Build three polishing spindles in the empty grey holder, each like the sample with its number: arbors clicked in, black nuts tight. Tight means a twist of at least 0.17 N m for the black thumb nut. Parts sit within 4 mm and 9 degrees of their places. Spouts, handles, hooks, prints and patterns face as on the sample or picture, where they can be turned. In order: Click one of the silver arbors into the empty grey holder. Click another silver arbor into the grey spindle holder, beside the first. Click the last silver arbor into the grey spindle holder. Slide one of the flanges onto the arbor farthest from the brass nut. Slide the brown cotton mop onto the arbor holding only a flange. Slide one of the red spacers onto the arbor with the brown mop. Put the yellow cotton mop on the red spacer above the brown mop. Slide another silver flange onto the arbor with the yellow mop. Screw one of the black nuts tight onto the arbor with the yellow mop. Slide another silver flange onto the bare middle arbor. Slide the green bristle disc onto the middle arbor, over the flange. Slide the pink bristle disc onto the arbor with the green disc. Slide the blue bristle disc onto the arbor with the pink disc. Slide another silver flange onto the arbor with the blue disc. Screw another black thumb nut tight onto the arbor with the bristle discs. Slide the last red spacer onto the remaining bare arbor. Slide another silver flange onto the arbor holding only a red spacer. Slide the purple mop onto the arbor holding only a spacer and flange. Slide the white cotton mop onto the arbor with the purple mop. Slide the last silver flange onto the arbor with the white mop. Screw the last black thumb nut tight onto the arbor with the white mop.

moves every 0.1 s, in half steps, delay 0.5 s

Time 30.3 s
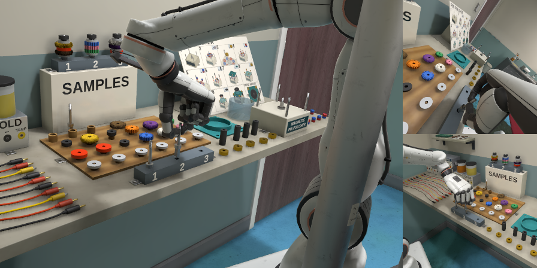C521 R495595490504600504565494576000t524553654i527577656m509564589r486561580l469559572e563505415

R502506500
R502506500
R502504500
hold
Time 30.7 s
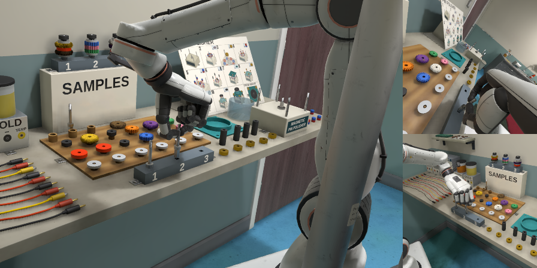C521 R495596490508600506574491567000t524553654i527577656m509564589r486561580l469559572e558505418

hold
hold
R502502500t503511495i502490494m500500502r499500501l501500501
R502508500t504518491i503483490
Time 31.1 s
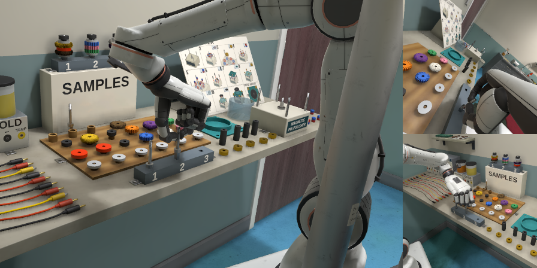C521 R495598490508600506574491567000t524553654i527577656m509564589r486561580l469559572e557505418

R502510500t504520489i504481488m500500501
R502510500t504521489i503480488r500500499
R504510500500502500500m500500499l500500499
R504508500r500501499
R502508500r500501499
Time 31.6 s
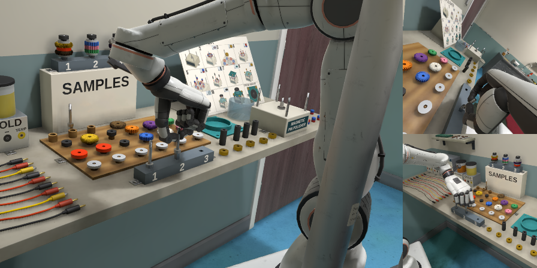C521 R495598490507600505574491567000t525554654i527577656m509564590r486561580l469559573e557505418

R502510500
R502512500
R502520500
R502526500
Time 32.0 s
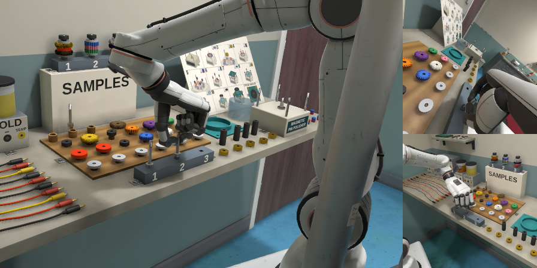C521 R495601490508600505575491566000t525554654i527576656m509564590r486560580l469559573e556506419

R504530498t503521490
hold
R502524500
R502516500
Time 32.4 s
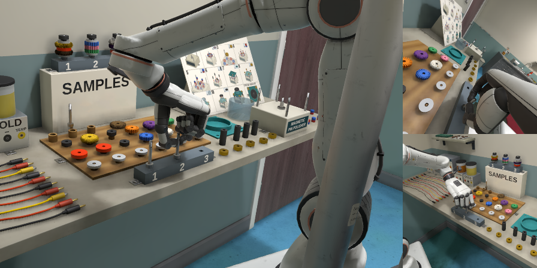C521 R495602490507600506575491566000t524554653i527577656m509564590r486561580l469559572e556505419

R502506500
R502500500
R502494500
R502494500
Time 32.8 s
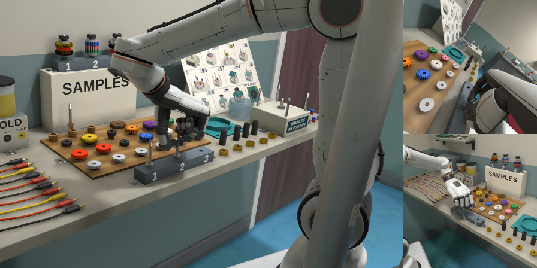C521 R495603490507600506575491566000t524554653i527577655m509564590r486561580l469559572e556506419

hold
hold
R502494500t501511495i501489494
Rt500500499i500499500
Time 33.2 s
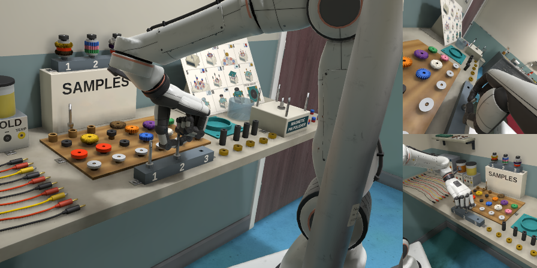C521 R495602490507600505575491566000t524554654i527577656m509564590r486561580l469559572e556506419

R502494500t500499500i500501500
R502492498t501498500i501502500
R500486500t500498500i500502499
R496480504t500498499i500502499
R471480515502498502500t500494500i499509499m500499506r500497504l501497503
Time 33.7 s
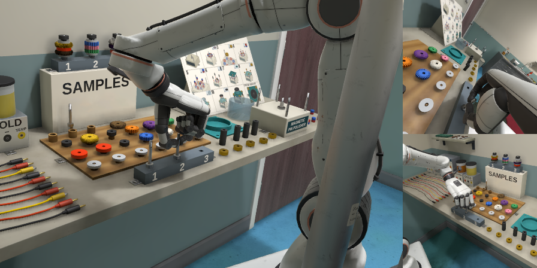C521 R495602490508600505575491566000t524554655i526577657m509564589r486561580l469559572e556506419

R439482529504496504500t500495500i498508500m500498510r500496505l500498504
R418486537505494507500m500498511r500498509l501498508
R412488540507494509500t500499500i499501500m500500508r500500506l501500505
R412488542507494509500m500499504r500500504l501500503
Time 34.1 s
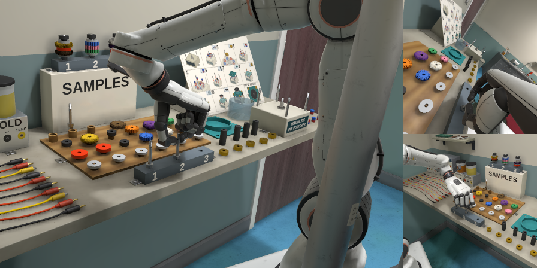C521 R494599490507600505575491566000t524551655i527580657m509564589r486561580l469559572e556506419

R410488544507494509500i500499500m499500503r500500503l500500502
R408488544507494511500m499500503r500500503l500500502
R408486542507494511500r500500503l500500502
R410486542507494511500r500500503l501500502
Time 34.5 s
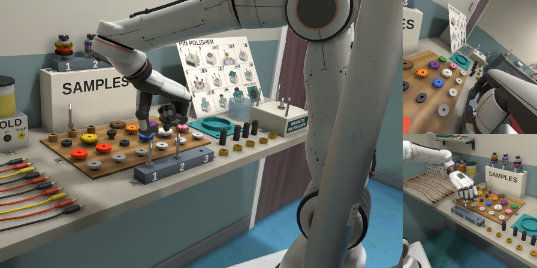C521 R478596498504600509573491568008t524546654i525588657m509561601r486558588l469557580e545508423

R410486544507494511500m500501501r500499502
R408486546507494513500l501499501
R410486544507494513500l500499501
R412486542507492511500
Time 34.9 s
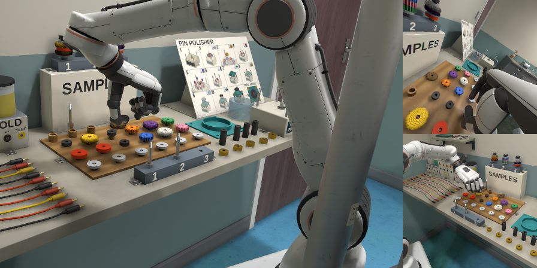C521 R457593508498599514570492571007t524546654i525588657m509561605r486558592l469557582e531515430

R410486542507492511500
R418488539507494511500l501500501
R431490534507496511500
R452498524505496508500
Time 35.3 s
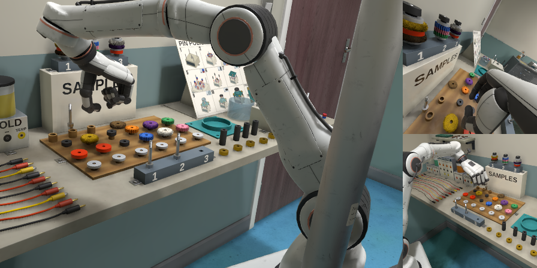C521 R437590518492598517568493573008t524546654i525588657m509561605r486557594l470556584e517525436

R475510514
R489510507502498504500
hold
hold
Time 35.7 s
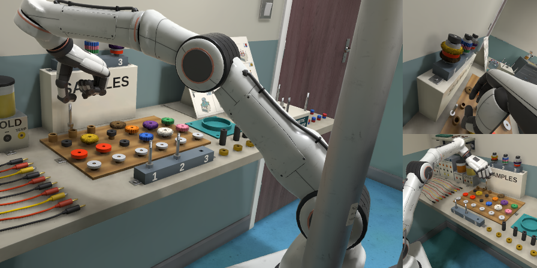C521 R419588527486597521566493575008t524546654i525588657m509562605r486557594l470556585e504541442

hold
hold
hold
hold
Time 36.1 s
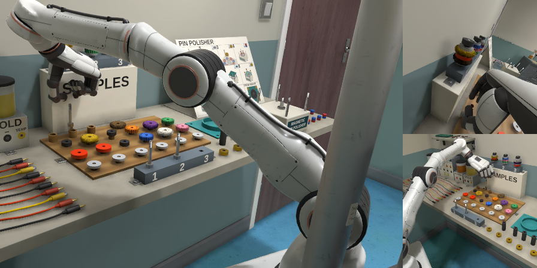C521 R415590529483596522565494576008t524546654i525588657m509562605r486557594l470556585e501546443

R504496498
hold
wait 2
R502506498
R502516498
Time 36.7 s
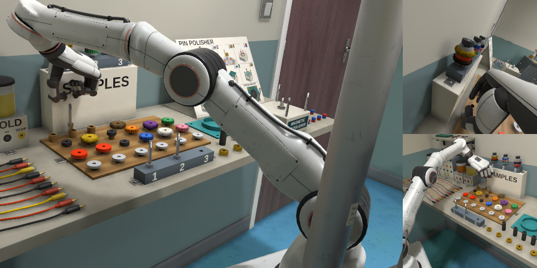C521 R415590529483596522565494576008t524546654i525588657m509562605r486557594l470556585e501545443

R504528498
R504532498
R504534500
R502530500
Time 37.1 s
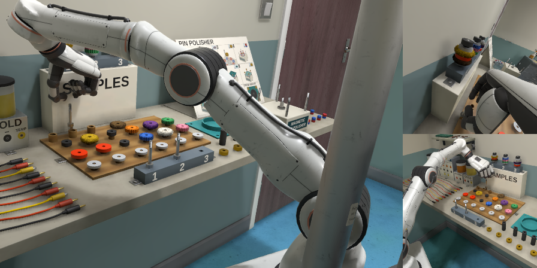C521 R415590529483596522565494576008t524546654i525588657m509562605r486557594l470556585e501545443

R502524498
R504518498
R504510498
hold
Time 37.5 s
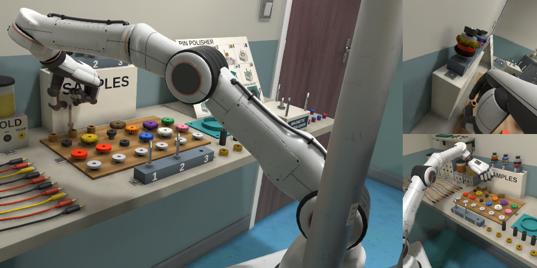C521 R415597529483596522565494576008t524546654i525588657m509562605r486557594l470556585e502544443

hold
hold
Rt500505500i500495500
hold
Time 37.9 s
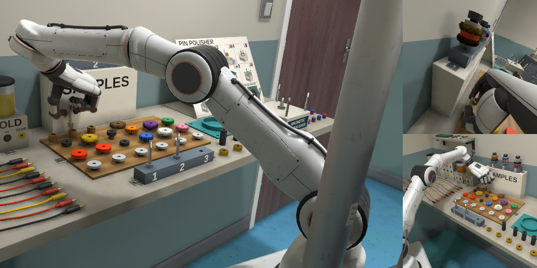C521 R415602529483596522565494576008t524546654i525588657m509562605r486557594l470556585e502543443

Ri501494500
Rt500503500i501494499
Ri501494499
Rt500503500i500495500
Rt500503500i500495500
Rt500500499i500499499l500500499
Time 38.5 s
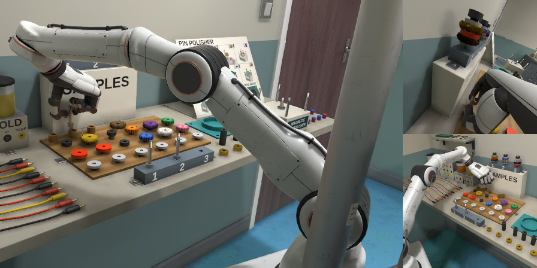C521 R415602529483596522565494576001t524550654i525584657m509562605r486557594l470556585e502544443

Rt501503498i501497497m500500497r500501497l500500497
Rt501505497i501495496m500499495r500500496l501500496
R502490500m500500495r500500496l501501496
R502476500t501506498i501494498m500500495r500500496l501501496
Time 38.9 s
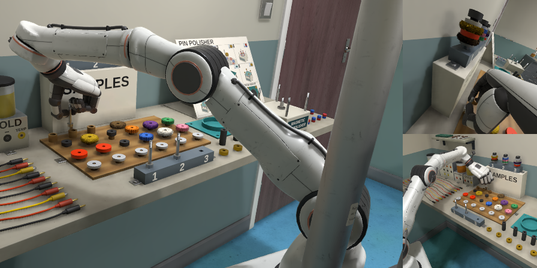C521 R415602529483596522565494576000t524552655i526579657m509562605r486557594l470556585e502544443

R510458497m500500495r500500496l501501496
R525440494m500500496r500501496
R545444490m500500496r500501496l500501497
R566470486500502500500m500500496r500501496l500501497
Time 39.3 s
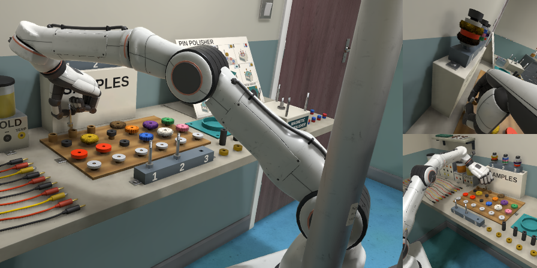C521 R415602529483596522565494576000t524553654i526578656m509561601r486557590l470556581e502544443

R580494483m500500496r499501496l500501497
R590500480500502500500m500501496r499501497l500501497
R600498477
R609498475m500502498r500502498l500501499
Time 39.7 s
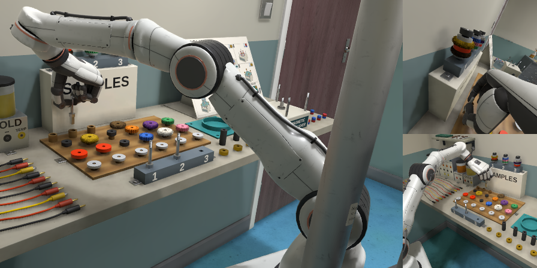C521 R420591528483596522565494576000t524553654i527577656m509562595r486558585l470557577e507537441

R611500474498504498500
R609500473
R609500475
R611500476
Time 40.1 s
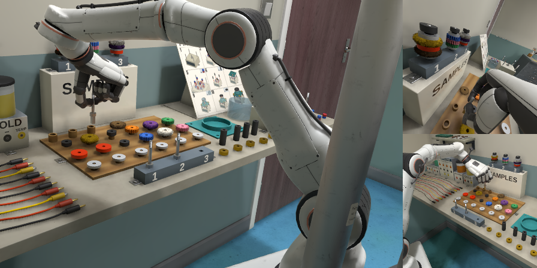C521 R438591524482596523565494575000t524553654i526577656m509562590r486558581l469559573e524520435

R609500475498504498500
R609498475
R610498478
R606500477500502498500
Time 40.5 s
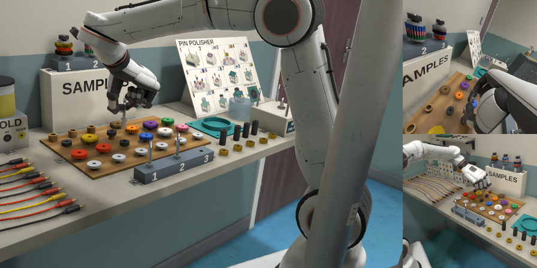C521 R461591518482596523566494575000t524553654i526577656m509564589r486560580l469559572e543510427

R604500477
R600500477500504496500
R592500480
R561508487
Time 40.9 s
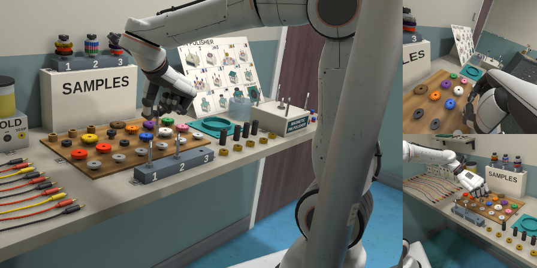C521 R485592512482596523567495574000t524553654i526577656m509564589r486560580l469559572e561505417

R531518493498502498500
R508516499
hold
hold
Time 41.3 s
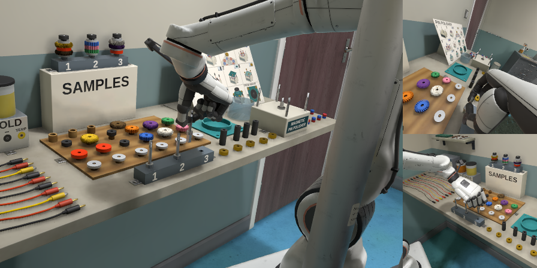C521 R506592507483596524568494573000t524553654i526577656m509564589r486560580l469559572e578505406

R502498500
R502500500
R502504502500498498500
R502508502498496496500
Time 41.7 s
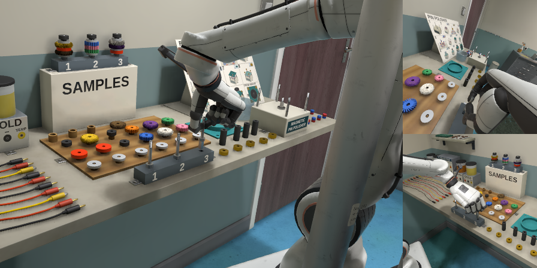C521 R510595506484596523569494573000t524553654i526577656m509564589r486560580l469559572e580505405

R504510502
R502508500
R502508500
R500508500
hold
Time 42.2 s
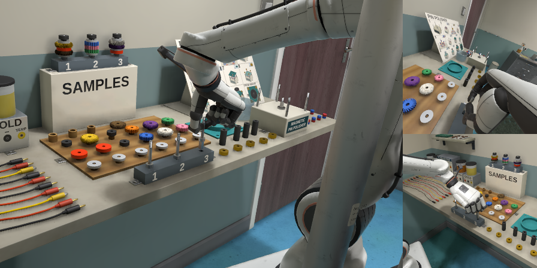C521 R510596506485596523568493573000t524553654i526577656m509564589r486560580l469559572e579505405

hold
hold
hold
hold
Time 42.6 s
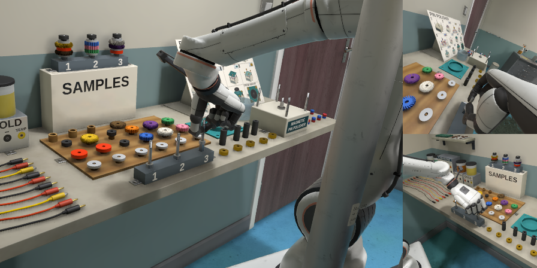C521 R510598507485596522567493574000t524553654i526577656m509564589r486560580l469559572e578505406

R502500500
hold
R500500500
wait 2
R502502500
R502506500t502511495i502489494m500500501r499501501l501499501
R502510500t502518491i503483489m500500502
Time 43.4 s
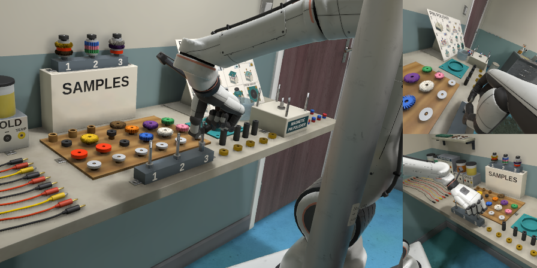C521 R510599506485596522567493574000t524553654i526577656m509564589r486560580l469559572e578505406

R502510500t503521489i504481487m500500501r500501500
R502510500t503521489i503480487m500500499l500501499
R502510500t503521489r500501499
R502510500
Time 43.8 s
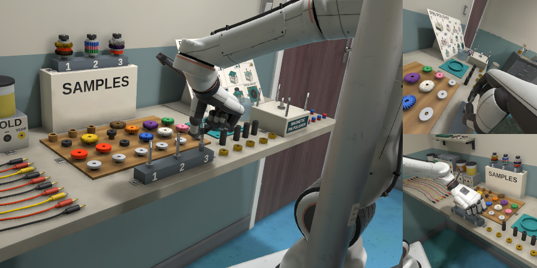C521 R510599507485596522567493574000t524553654i527577656m509564589r486560580l469559573e578505406

R502508500r499500499
R502512500
R502520500
R502526500
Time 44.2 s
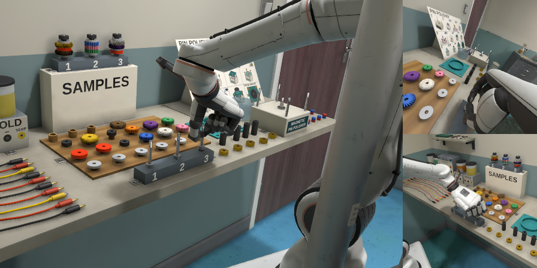C521 R510602506485596522567494574000t524554654i527577656m509564590r486561580l469559573e577505407

R502530500
R502528500
hold
R502514500
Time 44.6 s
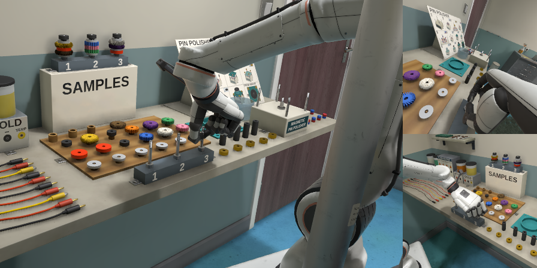C521 R510602506485596523567493574000t524554653i528577656m509564589r485561580l469560572e577505407

R502504500
R500498500
R500492500
R500492500
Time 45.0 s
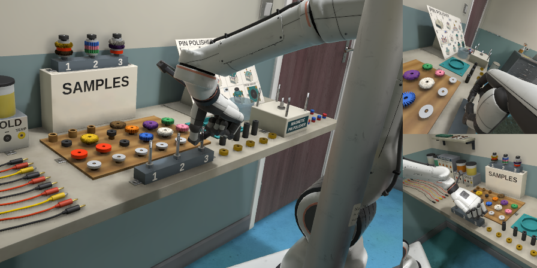C521 R510603506484596523567493574000t525554653i528577655m509564589r485561580l469560572e577505407

hold
hold
Rt502511494i501489494
R500492500t501500500i500499500
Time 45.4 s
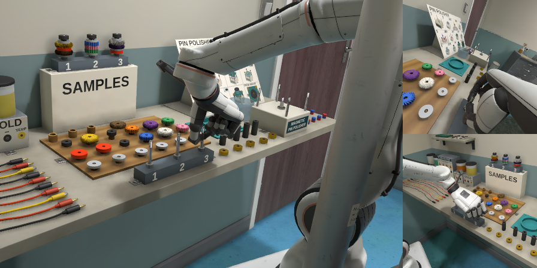C521 R510603506485596522567494574000t524554654i527577656m509564589r485561580l469560572e577505407

Rt500499500i500501500
R502492500t501498500i501501500
R502488500t500498499i500502499
R502480500t500498499i500502499
R502462500t500495499i499506499m500499506r500497504l501497503
R500442500t500497500i499505500m500499508r501496505l500498504
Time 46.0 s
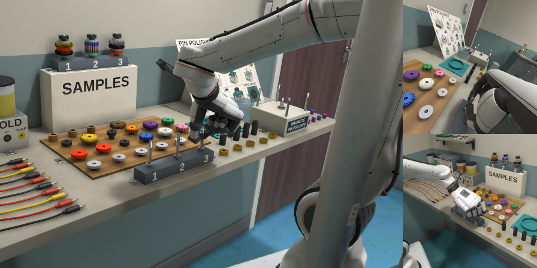C521 R510602506485596522567493574000t524552655i527578657m509564589r485561580l469560572e577505407

R500432500m500500508r500498509l501497508
R502436500i499501500m500500508r500499506l501499505
R502452500t500501500m500499507
R500472500i499500500m500500503r500500503l501500502
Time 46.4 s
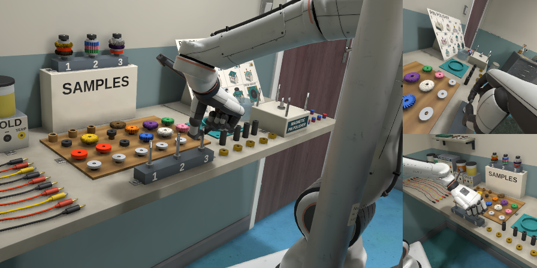C521 R510597507485596522567493574002t524549654i527581656m509563591r485560581l469559573e579505405

R500488500m500500503r500500503l501500502
R502496500r500500503l500500502
Rr500500503l500500503
hold
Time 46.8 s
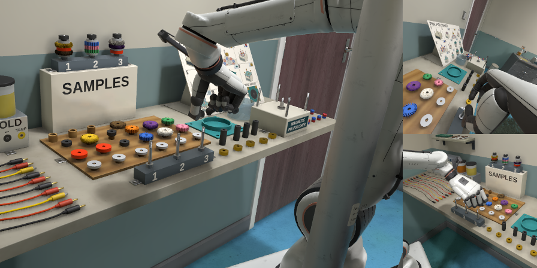C521 R510584506485596522567493574005t524548654i526585656m509562602r486557589l469556580e582506403

Ri500500501
Rt500495506i499505507m499500507
Rt500478518i498525519m498503528
Rt501455522i500546520m497532559
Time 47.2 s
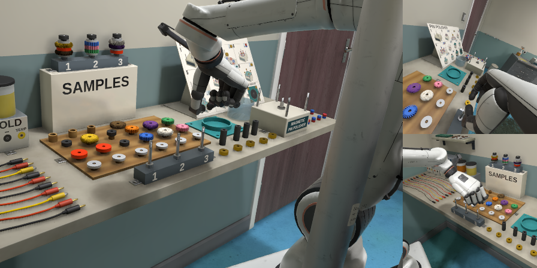C521 R510582506485596522567493574004t524548654i525585656m509562605r486557592l469556583e582506403

Rt499450514i508549511m498577562
Rt499462503i506533501m500573539
Rt497481498i508516498m503543511
Rt498491498i504506499m503521501
hold
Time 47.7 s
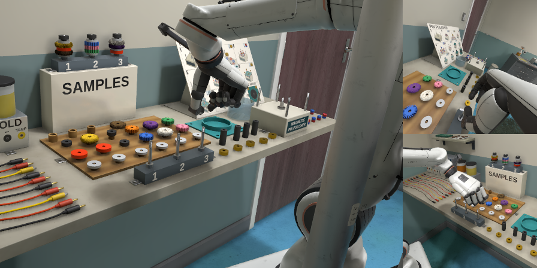C521 R510582506485596522567493574027t524534668i523603672m508562625r486557594l469556584e582506403

hold
R490502495500496500500t500510501i500492501m500490499
R477506490498492498500t500516501i500488501
R461510483496488498500t500515501i500488500m500489500
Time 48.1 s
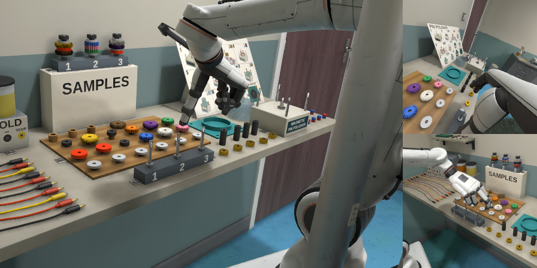C521 R510582506485596522567493574134t522487676i532647677m508638678r486557594l469556584e582506403

R450512478494486497500t500512500i500490500m500490500
R446514475494484495500t500512500i500489500m500488500
R444514473494484495500t500513500i500488500m500488500
R446514473494484497500t500512500i500489500m500488500
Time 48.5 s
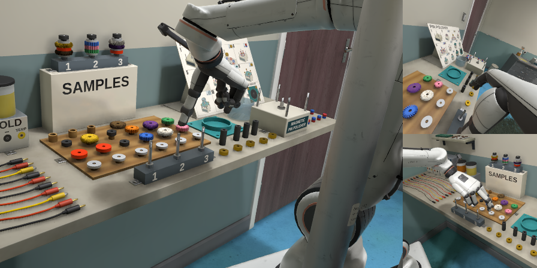C521 R509582506485596522566493575130t522491676i533643678m509642678r486557594l469556584e581506404

R444514473494482497500t500510500i500489500m500488500
R446514475494482497500t500509500i500488500m500488500
R446514475494484497500t500509500i500488500m500488500
R444514473494484495500t500509500i500488500m500488500
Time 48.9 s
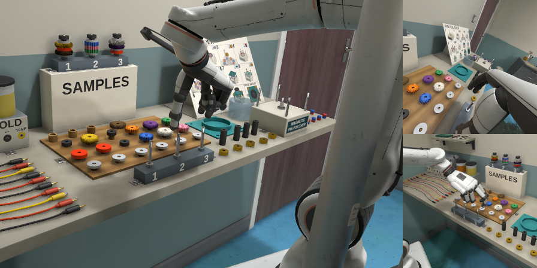C521 R498585501487598517557494582097t522509677i533627678m509627678r486557594l469556584e577505408

R444514473496484496500t500509500i500488500m500488500
R444512473496484498500t500509500i500489500m500490500
R446512475494484497500t500509500i500494500m500495500
R446514475494482495500t500503500i500497500m500497500
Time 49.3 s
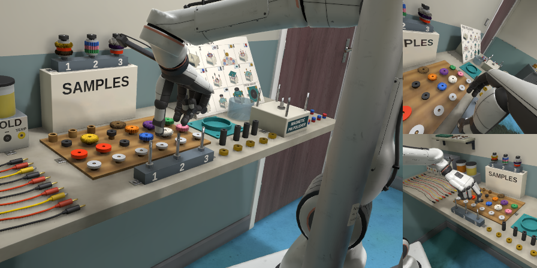C521 R485589495488599511547495588069t522522677i533612678m509612678r486557594l469556584e571504412

R446514475496482496500t500499500m500499500
R446514473496484496500t500504499i500496499m500496499r500500499l501500499
R446514473496484496500t500502500i500499500m500499500r501500500l501500500
R446512475496484498500t500505499i500498499m500498499r500500499
